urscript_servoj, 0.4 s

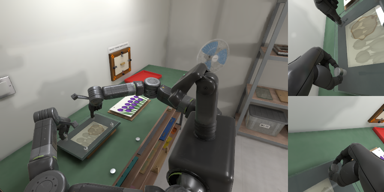R joints 107 13 -93 67 60 -91 104, 679 -95 76, 13 11 -98, 66 -75 0, 9, tips 16 29 124, 16 63 126, 6 44 67, -10 40 59, -21 40 54. L joints 102 27 -84 65 96 -60 -31, 675 105 77, 19 10 -98, -45 89 1, 9, tips 15 -30 124, 16 -64 125, 6 -44 67, -10 -39 60, -21 -39 54. Torso joints 195. Base. Camera 45 435 652, 41 -77 -50, -88 -47 1
servoj([1.8620, 0.2331, -1.6251, 1.1623, 1.0392, -1.5837, 1.8165]) # right
rq_move(231) # right
set_thumb([0.016, 0.029, 0.124]) # right
set_index([0.016, 0.063, 0.126]) # right
set_middle([0.006, 0.044, 0.067]) # right
set_ring([-0.010, 0.040, 0.059]) # right
set_little([-0.021, 0.040, 0.054]) # right
servoj([1.7851, 0.4693, -1.4730, 1.1311, 1.6818, -1.0494, -0.5385]) # left
rq_move(232) # left
set_thumb([0.015, -0.030, 0.124]) # left
set_index([0.016, -0.064, 0.125]) # left
set_middle([0.006, -0.044, 0.067]) # left
set_ring([-0.010, -0.039, 0.060]) # left
set_little([-0.021, -0.039, 0.054]) # left
set_torso([0.195])
set_base([0.000, 0.000, 0.0000])

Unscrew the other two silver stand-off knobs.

servoj([1.8532, 0.3788, -1.5906, 1.2487, 1.1561, -1.2474, 0.9984]) # right
rq_move(255) # right
set_thumb([0.016, 0.044, 0.119]) # right
set_index([0.018, 0.046, 0.120]) # right
set_middle([0.006, 0.044, 0.064]) # right
set_ring([-0.010, 0.041, 0.057]) # right
set_little([-0.021, 0.041, 0.052]) # right
servoj([1.8777, 0.4473, -1.6307, 1.2760, 1.2986, -1.0967, 0.5824]) # left
rq_move(255) # left
set_thumb([0.016, -0.045, 0.120]) # left
set_index([0.017, -0.051, 0.121]) # left
set_middle([0.006, -0.044, 0.064]) # left
set_ring([-0.010, -0.040, 0.058]) # left
set_little([-0.021, -0.040, 0.052]) # left
set_base([0.000, 0.000, 0.0003])
